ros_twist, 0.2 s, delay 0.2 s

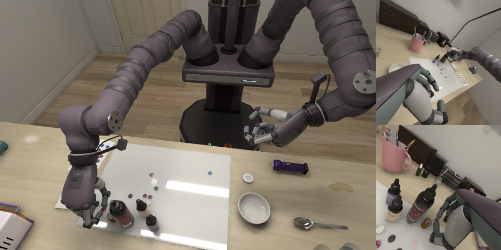R 889 -291 795, 11 8 -99, 99 6 11, 0, tips 17 30 122, 17 54 122, 7 35 76, -9 33 66, -22 33 60. L 629 60 917, -40 -83 -38, -91 32 27, 10, tips 15 -23 121, 16 -61 123, 7 -35 80, -9 -32 70, -22 -32 62. Camera 1041 -12 1338, -66 -15 -73, -18 98 -4

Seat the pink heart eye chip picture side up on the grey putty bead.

right_twist: {linear: {x: -0.001, y: 0.000, z: 0.003}, angular: {x: 0.00, y: 0.00, z: 0.00}}
right_gripper: {position: 0.000}
right_thumb: {thumb_x: 0.000, thumb_y: 0.000, thumb_z: 0.000}
right_index: {index_x: 0.000, index_y: 0.000, index_z: 0.000}
right_middle: {middle_x: 0.000, middle_y: 0.000, middle_z: 0.000}
right_ring: {ring_x: 0.000, ring_y: 0.000, ring_z: 0.000}
right_little: {little_x: 0.000, little_y: 0.000, little_z: 0.000}
left_twist: {linear: {x: 0.002, y: -0.001, z: 0.000}, angular: {x: 0.00, y: 0.00, z: 0.00}}
left_gripper: {position: 0.011}
left_thumb: {thumb_x: 0.000, thumb_y: 0.000, thumb_z: 0.000}
left_index: {index_x: 0.000, index_y: 0.000, index_z: 0.000}
left_middle: {middle_x: 0.000, middle_y: 0.000, middle_z: 0.000}
left_ring: {ring_x: 0.000, ring_y: 0.000, ring_z: 0.000}
left_little: {little_x: 0.000, little_y: 0.000, little_z: 0.000}
